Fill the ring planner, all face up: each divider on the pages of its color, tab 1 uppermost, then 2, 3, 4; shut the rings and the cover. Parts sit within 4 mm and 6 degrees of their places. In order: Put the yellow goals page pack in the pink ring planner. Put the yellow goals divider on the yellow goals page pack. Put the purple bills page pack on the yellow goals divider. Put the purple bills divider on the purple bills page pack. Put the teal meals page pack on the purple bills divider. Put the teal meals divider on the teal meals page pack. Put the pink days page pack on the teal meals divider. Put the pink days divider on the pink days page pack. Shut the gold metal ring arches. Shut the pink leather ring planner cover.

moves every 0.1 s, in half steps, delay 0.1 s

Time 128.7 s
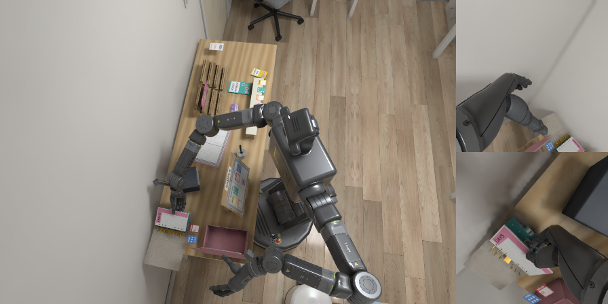C566 R401909344489549413495587550000t516543624i522555625m504553625r488551621l473551609e452836432 L470810264424558530535498594096t515512623i521394624m504394625r487393622l472396602e590790250

R503498505
hold
hold
hold
hold
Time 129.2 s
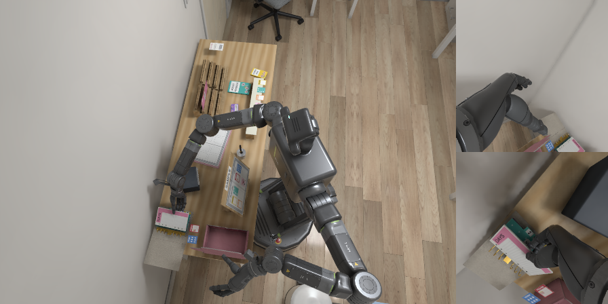C566 R401909345489549413495587550000t516543624i522555625m504553625r488551621l473551609e452836432 L470810264424558530535498594096t515512623i521394624m504394625r487393622l472396602e590790250

R501500502498498501500
R501506502497498504500
R499510503497498504500
R499512503
R500512500t500535480i498476488
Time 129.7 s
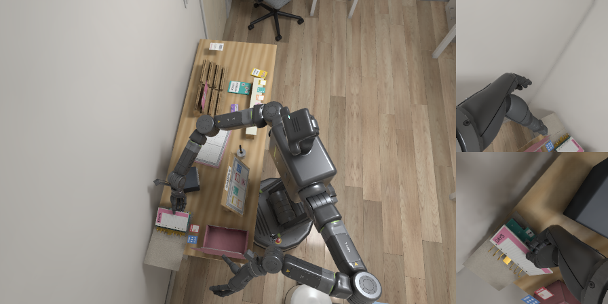C566 R401911345489548413493587549000t516543624i522555625m504553625r488551621l473551609e453838432 L470810264424558530535498594096t515512623i521394624m504394625r487393622l472396602e590790250

R502514499
hold
hold
hold
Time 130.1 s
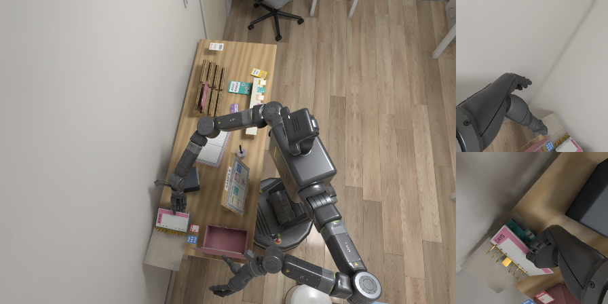C566 R401913344489548413493587548000t515543624i520555625m504553625r488551621l473551609e453839431 L470810264424558530535498594096t515512623i521394624m504394625r487393622l472396602e590790250

Rt500528486i500481491m500494497r500498499
Rt500510497i500493498m500498499r500499500
Rt500499500i501500500m500501500r500501500
Rt501499500i503501500r500501500l500502500
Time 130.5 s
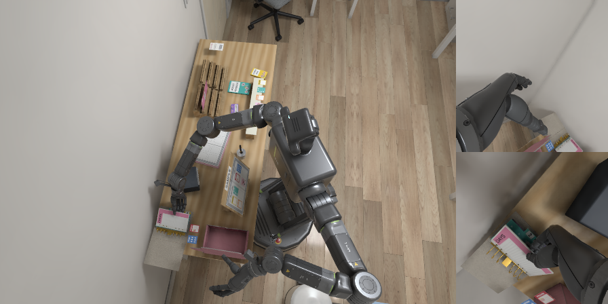C566 R401913344489548413493587548000t514542624i518556626m504554625r488552622l473551609e453839431 L470810264424558530535498594096t515512623i521394624m504394625r487393622l472396602e590790250

Rt500499500i501502500m500502500r500502500l500503500
Rt500499500i500502500m500502500r500503500l500504500
Rt500493500i500505500m500506500r500507500l500506500
Rt500490499i501508499m500508500r500509500l500511500
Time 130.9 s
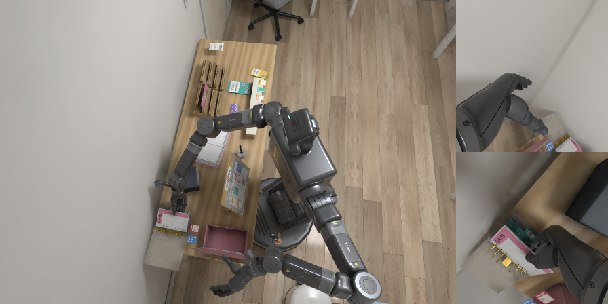C566 R401913344489548413493587548003t515540625i520558626m504556625r488555622l473554609e453839431 L470810264424558530535498594096t515512623i521394624m504394625r487393622l472396602e590790250

Rm500506500r500508500
Rt500496500i501503500l500507500
hold
R501498502507504496500
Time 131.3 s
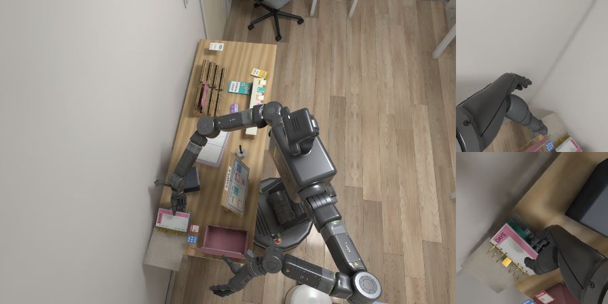C566 R401913344489548413493587548019t515531624i521566625m504563625r488564622l473565609e453839431 L470810264424558530535498594096t515512623i521394624m504394625r487393622l472396602e590790250

R500500500516508492500
R501500497526512489500
R500500496531516487500
R500500496533518486500
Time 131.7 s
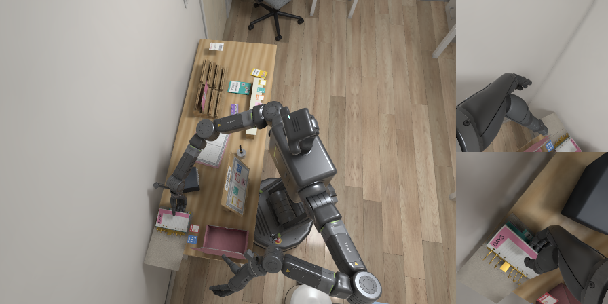C566 R401914344487561422502579561019t515531624i521565626m504563625r488564622l473566609e453837423 L470810264424558530535498594096t515512623i521394624m504394625r487393622l472396602e590790250

R499502498533518486500i500499500
R503500510528514489500i500498500
R506496522521510492500
R507484532
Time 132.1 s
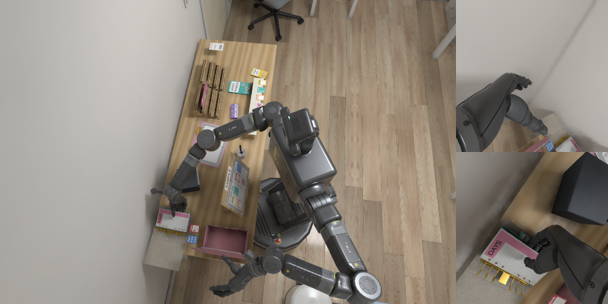C566 R401915345485575435514567573018t515531624i521564626m504563625r488564622l473566609e454836412 L470810263424558530535497594096t515512623i521394624m504394625r487393622l472396602e590789250

R508470534504500498500
R510444538504492500500e481456552
R515422539508484503500e479440557
R521406552514474506500e482428571
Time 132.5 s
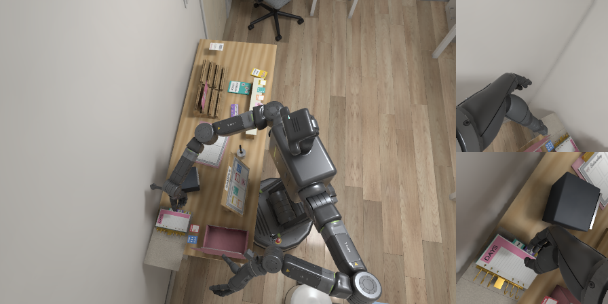C566 R402908352487578438513563577018t515531624i521563625m504563625r488564622l473566609e452831418 L470810264424558530535498594096t515512623i521394624m504394625r487393622l472396602e590789250

R525406568517466507500e486428576
R526412585519462506500
R527424596519462506500
R528444607520464508500
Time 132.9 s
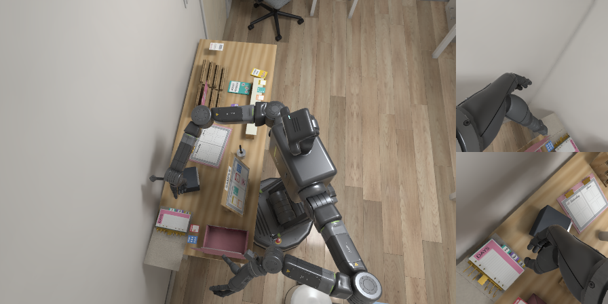C566 R408890368497585447489553584018t515531624i521563625m504563625r488564622l473566609e449814438 L470810264424558530535498594096t515512623i521394624m504394625r487393622l472396602e590789250

R524456613520464508500
R523470620520466508500e523466593
R523480620520468508500e529468591
R524486622520468510500
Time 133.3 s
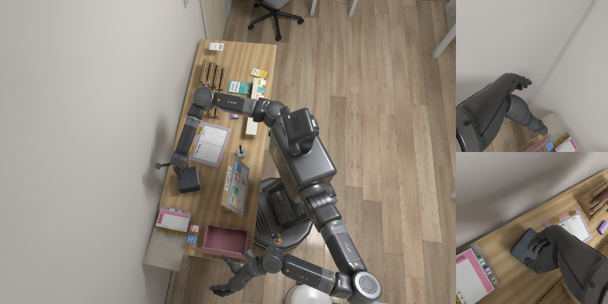C566 R412884388502590457469542586018t515531624i521563625m504563625r488564622l473566609e451809452 L470810264424558530535497594096t515512623i521394624m504394625r487393622l472396602e590790250

R523488620520468510500
R523486620519468511500
R524486622521468512500
R526482621522468514500e566494594
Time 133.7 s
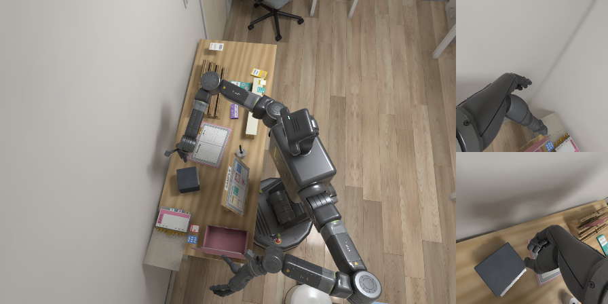C566 R416881412503595469448528581018t515531624i521563625m504563625r488564622l473566609e459805471 L470810264424558530535498594096t515512623i521394624m504394625r487393622l472396602e590790250

R527478618522468514500e576498592
R529476617522468514500e589504595
R530478617523468515500e599522592
R530476617521468516500
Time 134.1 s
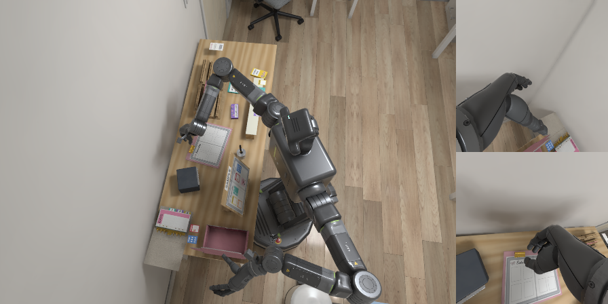C566 R421878436498599484430510570018t515531624i521563625m504563625r488564622l473566609e474805490 L470810264424558530535498594096t515512623i521394624m504394625r487393622l472396602e590790250

R530482617520470514500
R530488619520470514500
R529488617519472515500e649562554
R530492619518472514500e655564540
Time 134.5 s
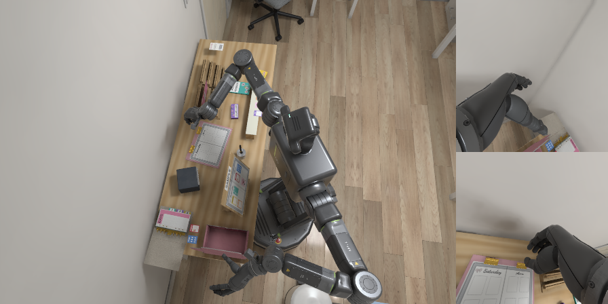C566 R426874459490599497416493554018t515531624i521563625m504563625r488564622l473566609e498813506 L470810264424558530535498594096t515512623i521394624m504394625r487393622l472396602e590789250

R530496619517474512500e652558523
R528498620517474512500e639540507
R526502621517474512500e631526498
R525504619516474510500e612510492
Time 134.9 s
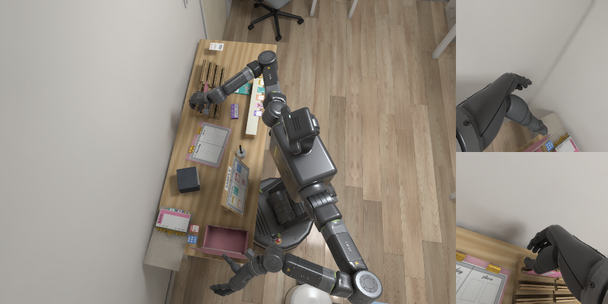C566 R431874483481598505409481537018t515531624i521563625m504563625r488564622l473566609e527823512 L470810264424558530535498594096t515512623i521394624m504394625r487393622l472396602e590790250

R526506621516476510500
R525508619516476510500
R525512615516478510500
R520516595513480509500
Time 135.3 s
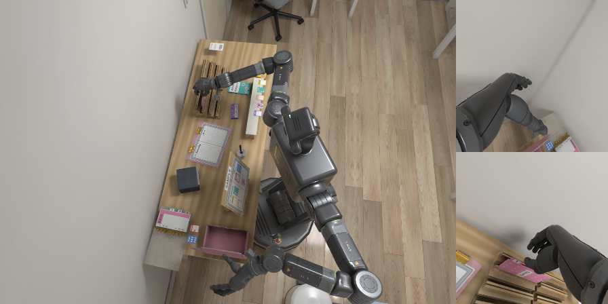C566 R436875507473596511406472519018t515531624i521563625m504563625r488564622l473566609e546823510 L470810264424558530535498594096t515512623i521394624m504394625r487393622l472396602e590789250

R514516569510486506500
R504510536504492505500
R500504513
hold
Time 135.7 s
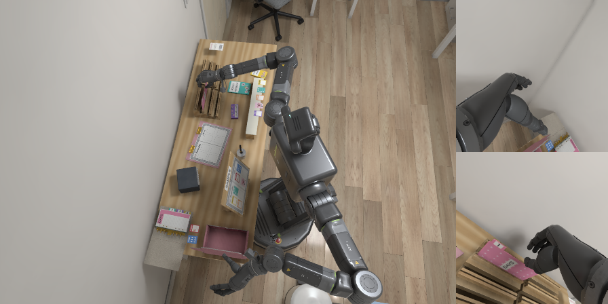C566 R438878519468594514406467509018t515531624i521563625m504563625r488564622l473566609e550816510 L470810264424558530535498594096t515512623i521394624m504394625r487393622l472396602e590789250

hold
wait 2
R498498496
R497500495
R497500495
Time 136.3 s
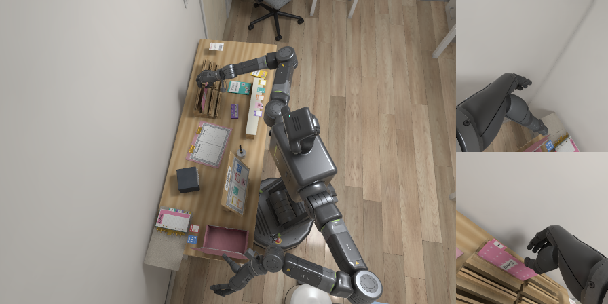C566 R439878519468594514406467509018t515531624i521563625m504563625r488564622l473566609e550816510 L470810264424558530535498594096t515512623i521394624m504394625r487393622l472396602e590789250

hold
hold
hold
R499516498
R499534498
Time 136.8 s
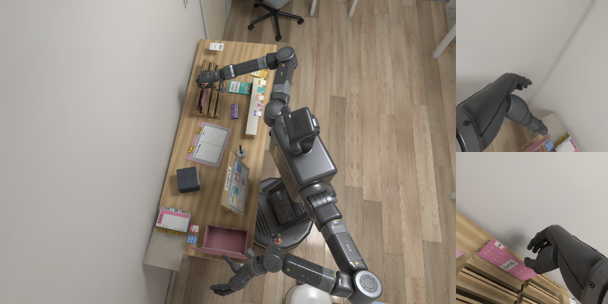C566 R438878519468594514406467509018t515531624i521563625m504563625r488564622l473566609e550816510 L470810264424558530535498594096t515512623i521394624m504394625r487393622l472396602e590789250

R498544496502498499500
R498542496
R499540498
R499534498t500502500i500497500m500498500r500497500l500498500
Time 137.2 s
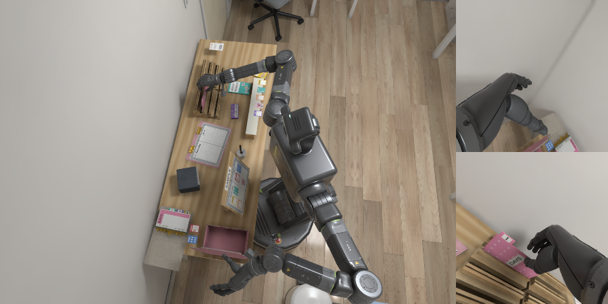C566 R438887519468594514406467508018t515531624i521563625m504563625r488564622l473566609e549821510 L470810264424558530535498594096t515512623i521394624m504394625r487393622l472396602e590789250

R499522498t500505500i500495500m500496500r500495500l500496500
R497510499i500494500m500496500r500495500
Rt500504500i500494500m500495500r500495500l500496500
Rt500504500i500494500m500495500r500495500l500496500
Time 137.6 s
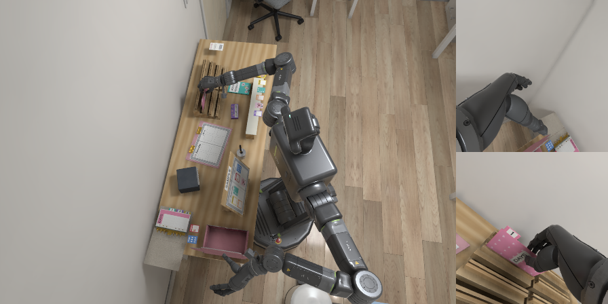C566 R438891519468594514406467508009t515535624i521558626m504560625r488559622l473562609e549825510 L470810264424558530535498594096t515512623i521394624m504394625r487393622l472396602e590789250

R499498498t500504500i500494500m500495500r500495500l500496500
Rt500504500i500495499m500495500r500495500l500496500
Rt500504500m500495500r500496500l500496500
R499494498t500507497i500495498m500499499r500494500l500493500
